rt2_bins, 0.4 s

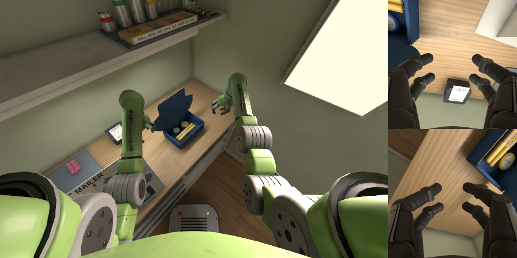R 681 -160 1031, 17 21 -96, 1 98 21, 32, tips 19 -24 146, 18 24 147, -18 24 147, -18 -24 146. L 479 262 1066, 5 12 -99, -86 51 2, 60, tips 19 38 146, 18 -38 146, -18 -38 147, -18 38 147. Base. Head 0 55. Camera 106 0 1653, 57 0 -82, 0 -100 0

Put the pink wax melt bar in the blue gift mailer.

0 128 128 128 128 128 128 190 128 128 128 128 128 128 128 128 128 128 128 128 134 201 120 129 132 159 133 128 128 128 128 128 128 128 128 128 128 128 128 128 128 128 128 128
